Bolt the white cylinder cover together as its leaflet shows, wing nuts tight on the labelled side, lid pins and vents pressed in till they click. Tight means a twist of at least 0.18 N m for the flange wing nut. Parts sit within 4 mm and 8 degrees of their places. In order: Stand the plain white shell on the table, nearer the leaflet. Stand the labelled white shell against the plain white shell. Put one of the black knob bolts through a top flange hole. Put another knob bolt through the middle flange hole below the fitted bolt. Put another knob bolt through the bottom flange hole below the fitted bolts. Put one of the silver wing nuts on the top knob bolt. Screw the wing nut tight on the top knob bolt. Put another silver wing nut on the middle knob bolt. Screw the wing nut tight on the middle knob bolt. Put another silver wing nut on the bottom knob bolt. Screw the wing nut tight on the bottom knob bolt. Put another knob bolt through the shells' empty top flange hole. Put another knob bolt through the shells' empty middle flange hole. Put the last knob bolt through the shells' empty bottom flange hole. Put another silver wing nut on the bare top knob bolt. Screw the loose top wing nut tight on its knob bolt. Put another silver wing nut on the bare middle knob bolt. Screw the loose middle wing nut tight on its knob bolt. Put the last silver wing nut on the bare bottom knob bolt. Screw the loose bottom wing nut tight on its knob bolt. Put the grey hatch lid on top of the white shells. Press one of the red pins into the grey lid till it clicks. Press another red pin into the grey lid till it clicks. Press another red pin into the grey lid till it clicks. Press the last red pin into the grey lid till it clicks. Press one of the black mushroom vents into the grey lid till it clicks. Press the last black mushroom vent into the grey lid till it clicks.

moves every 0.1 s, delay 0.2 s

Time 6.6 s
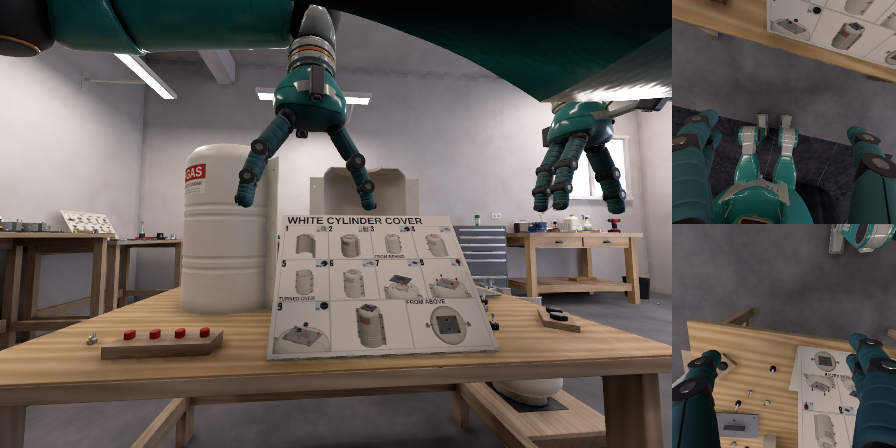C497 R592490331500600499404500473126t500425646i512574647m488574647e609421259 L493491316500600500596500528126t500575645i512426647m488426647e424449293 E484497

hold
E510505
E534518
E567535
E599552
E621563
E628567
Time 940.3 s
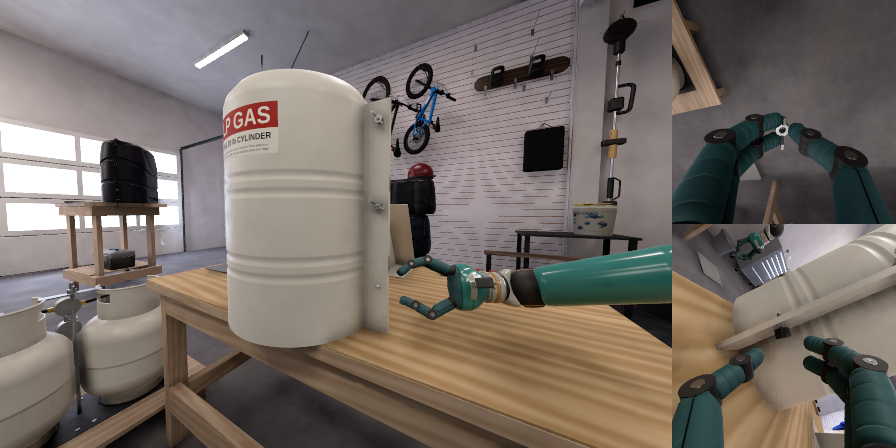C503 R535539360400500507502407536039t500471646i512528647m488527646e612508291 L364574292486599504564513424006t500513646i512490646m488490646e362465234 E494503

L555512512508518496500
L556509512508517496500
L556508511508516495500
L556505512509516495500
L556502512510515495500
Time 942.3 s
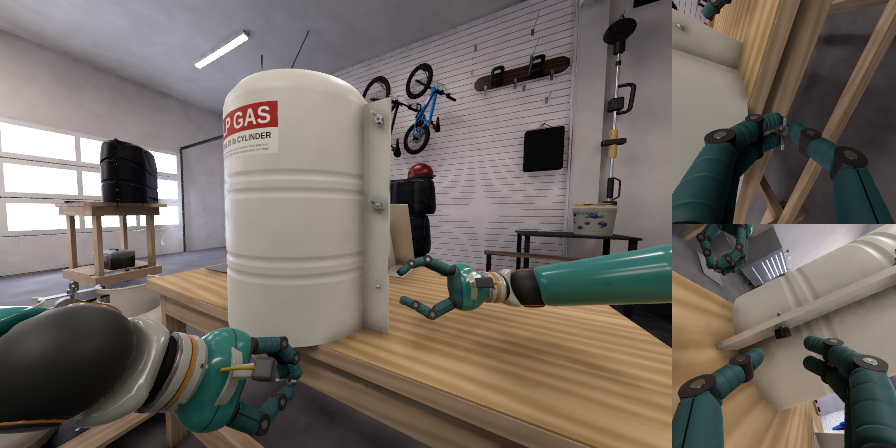C503 R535539360400500507502407536039t500471646i512528647m488527646e612508291 L485561324549556567497578437006t500513646i512490646m488490646e383518264 E494503

L539467521517501492500
L533469520516501493500
L527474517514500494500
L519482512511499496500
L511489508507499497500
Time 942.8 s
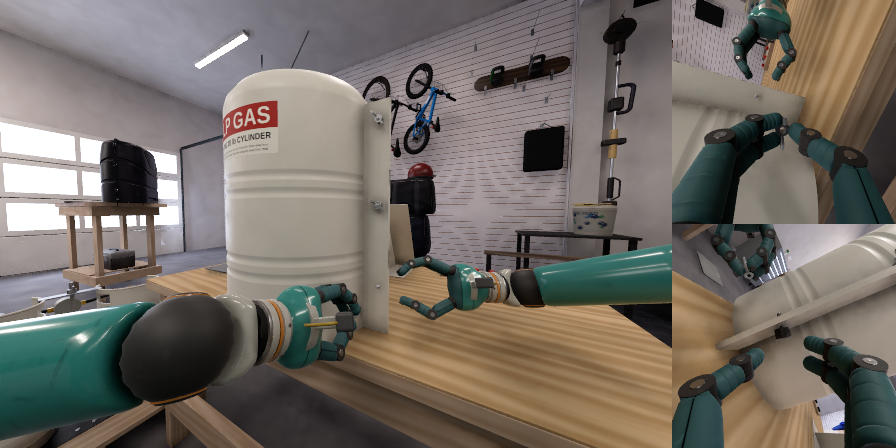C503 R535539360400500507502407536039t500471646i512528647m488527646e612508291 L506543336557526578507593464006t500513646i512490646m488490646e399530270 E494503

L505494504
hold
hold
hold
R496500501t500502500i500499500
R492501501500499500500t500504499i500497499m500498500
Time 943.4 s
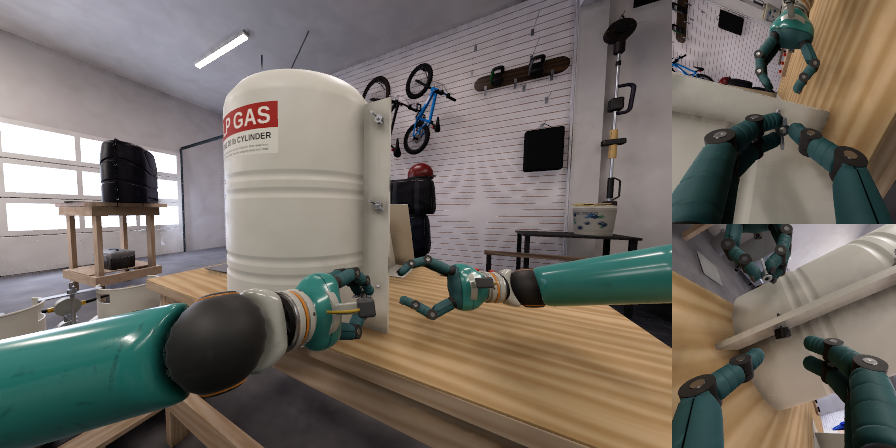C503 R535539360400500507502407536039t500471646i512528647m488527646e612508291 L511539339557517580511595472006t500513646i512490646m488490646e406534270 E494503

R488501502t500501500i500499500m500500501
R485501503499499501500t500503500i500498500m500498500
R484501502t500501500i500498500m500497500
R485500501t500503500
R489500501t500501500
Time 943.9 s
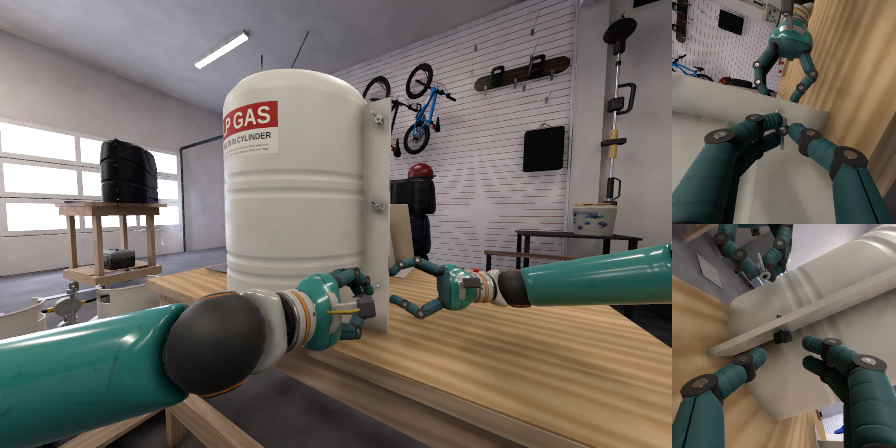C503 R530540361400499505503407537035t500474645i512526646m488526647e609509293 L511539339557517580511595472006t500513646i512490646m488490646e406534270 E494503

R493500501t500503500i500498500m500498500
R496500500t500499500i500499500m500500501
Rm500501500
hold
hold
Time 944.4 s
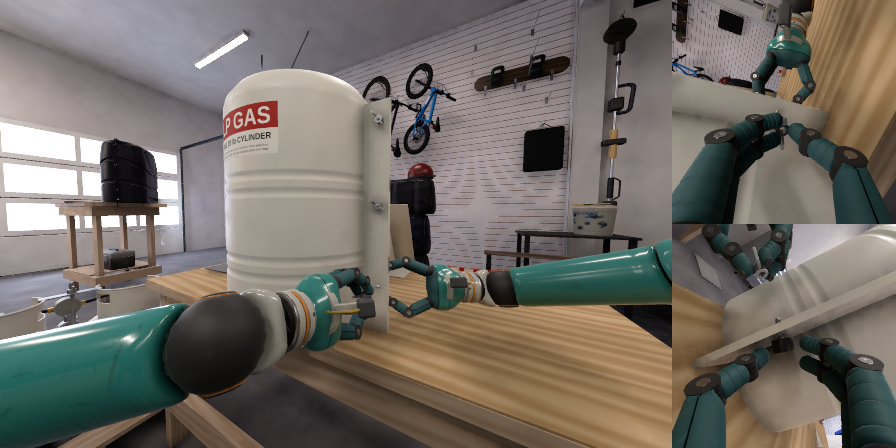C503 R525540361400499505503407537031t500476645i512524646m488524647e607510294 L511539339557517580511595472006t500513646i512490646m488490646e406534270 E494503

Rt500504500i500497500m500495500 Lt500495498i500502500m500503499
Ri500496500m500495500
Rt500504500i500496500m500495500
Rt500504500i500496500m500495500
Rt500504500i500496500m500495500
Rt500504500i500496500m500495500
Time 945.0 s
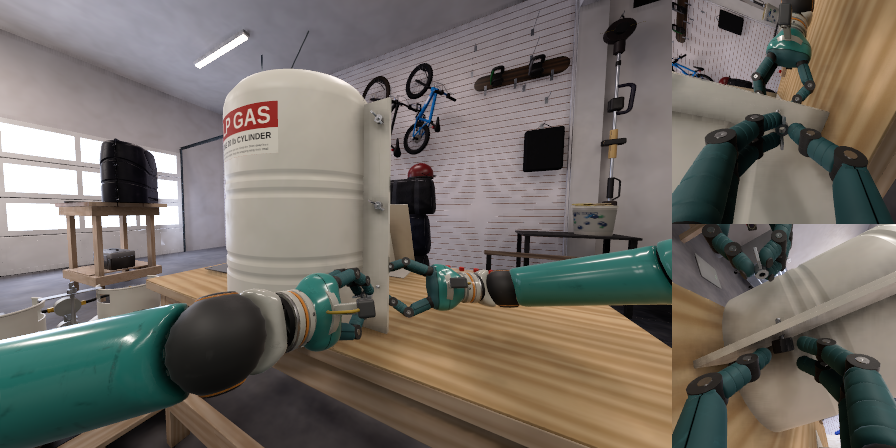C503 R525540361400499505503407537024t500479645i512521646m488520647e607510294 L511539339557517580511595472006t500513646i512490647m488490646e406534270 E494503

Rt500504500i500496500m500495500
Rt500499500i500501500m500495500
Rt500499500m500495500
Rm500495500
Rm500495500
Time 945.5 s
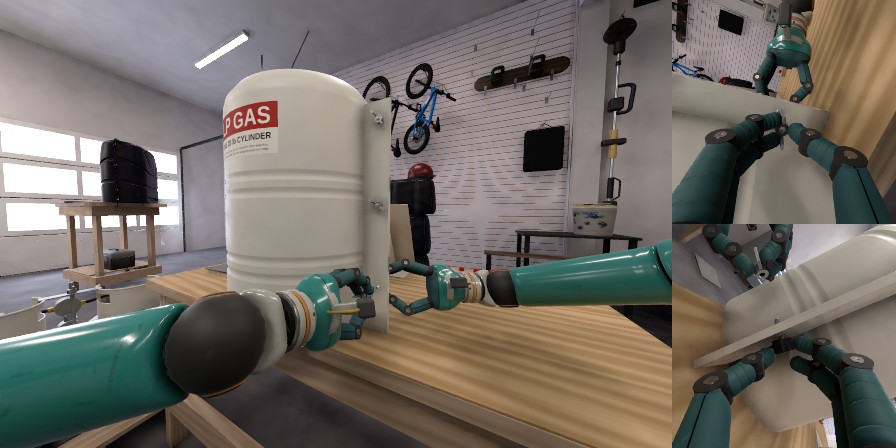C503 R525540361400499505503407537015t500483646i512518647m488513647e607510294 L511539339557517580511595472006t500513646i512490647m488490646e406534270 E494503

Rm500495500
Rt500506498i500496499m500496498
Rt500518493i500487496m500489494
Rt500501500i500499500m500499500
Rt500508497i500490497m500494498
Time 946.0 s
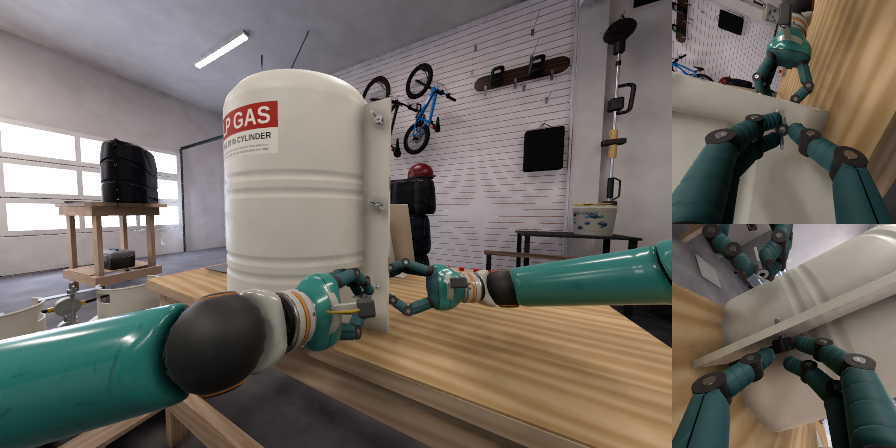C503 R525540361400499505503407537012t500483645i512518646m488506646e607510294 L511539339557517580511595472006t500513646i512490647m488490646e406534270 E494503

Rt500518491i500479491m500488494
Rt500526485i500475488m500482489
Rt500524486i500474488m500486492
Ri500472488
R500500499500502500500i500472487
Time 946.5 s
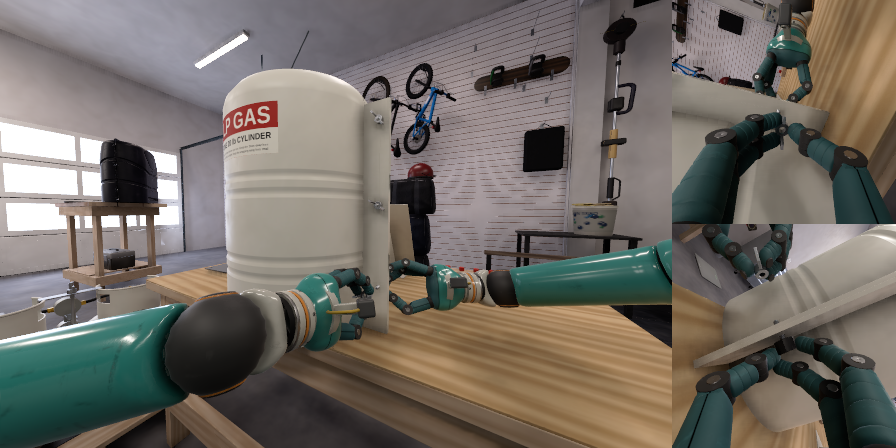C503 R525540361400499505503407537001t500488643i512519647m488494641e607510294 L511539339557517580511595472006t500513646i512490647m488490646e406534270 E494503

R500500498500504500500t500523488
R501500498500505500500
R500500498500505500500
R500500498500503500500
hold
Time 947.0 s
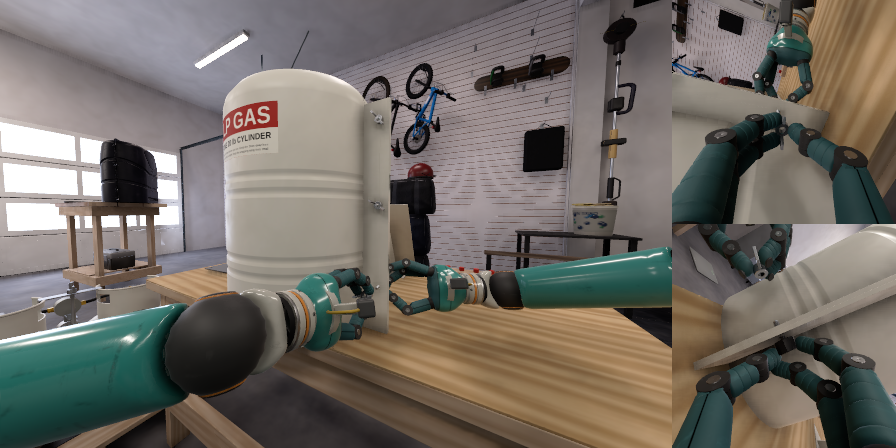C503 R525540361401499510504407537000t500489643i512519647m488493641e610510292 L511539339557517580511595472006t500513646i512490647m488490646e406534270 E494503

hold
hold
L502501504501500500500
L504502508502500499500i500503498m500502499e505502502
L507503513504500498500e509504502
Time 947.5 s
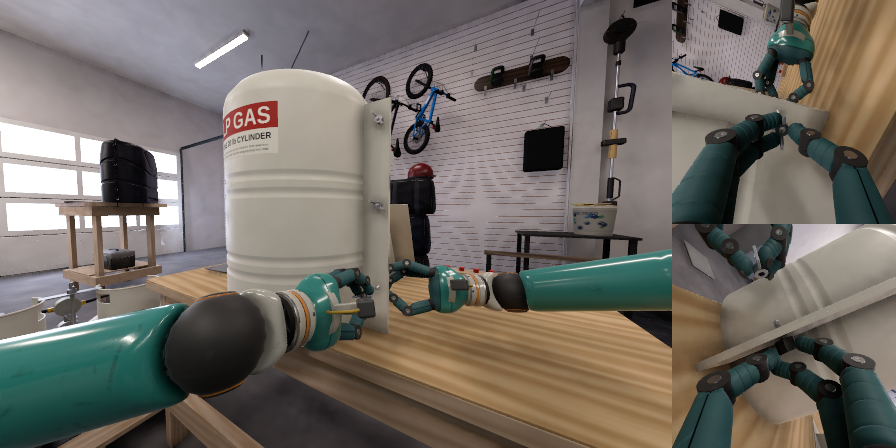C503 R525540360401500513505407536000t500489643i512519647m488493641e611510290 L511539339557517580511595472006t500513646i512490647m488490646e406534270 E494503

L508504516504500498500
Rt500522488i500471486 L508503515503499499500
L507502511
L505500508
L502500505
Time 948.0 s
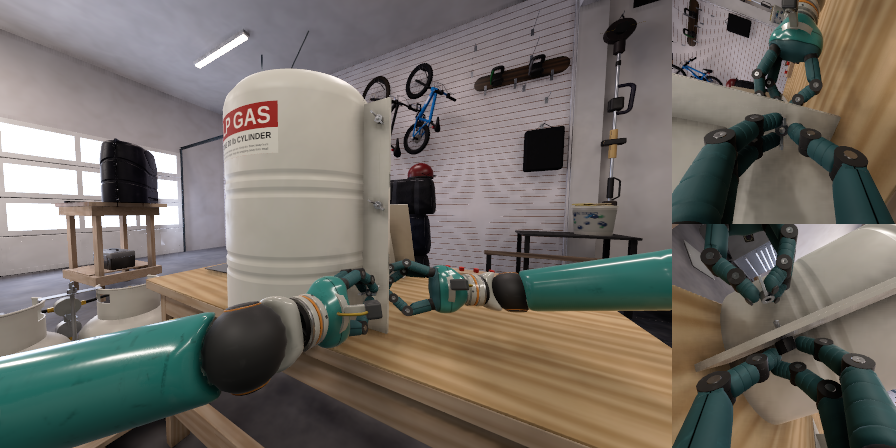C503 R525540360401499513505407536000t500489643i512519647m488493641e611510290 L514540346557511581513597478006t500513646i512490646m488489646e411536271 E494503

L501500502
hold
hold
L501500501
L501500502
